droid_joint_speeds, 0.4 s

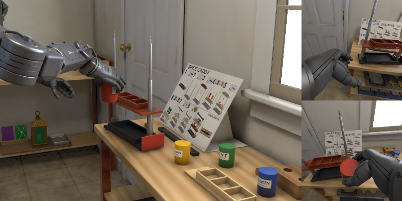R joints 63 48 -84 121 28 -42 108, 482 -17 266, 1 71 -71, 100 -1 0, 48, tips 13 8 105, 18 68 105, 3 69 105, -11 65 102, -23 63 92. L joints -47 12 30 131 52 -38 31, 309 331 153, 45 -54 -71, -77 -64 0, 59, tips 12 -5 105, 18 -77 106, 3 -77 105, -10 -77 102, -22 -75 92. Torso joints 831. Base. Camera 430 -1271 526, 15 96 -24, 99 -15 1

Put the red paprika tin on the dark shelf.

[0.09, -0.16, -0.01, 0.09, 0.14, -0.11, -0.08, 0.60, 0.000, 0.050, -0.006, 0.000, -0.024, -0.003, 0.002, -0.021, -0.003, 0.003, -0.008, 0.000, 0.000, 0.000, 0.000, 0.00, 0.00, 0.00, 0.00, 0.00, 0.00, 0.00, 0.27, 0.000, 0.000, 0.000, 0.000, 0.000, 0.000, 0.000, 0.000, 0.000, 0.000, 0.000, 0.000, -0.002, -0.008, -0.003, 0.000, 0.000, 0.000, 0.000]
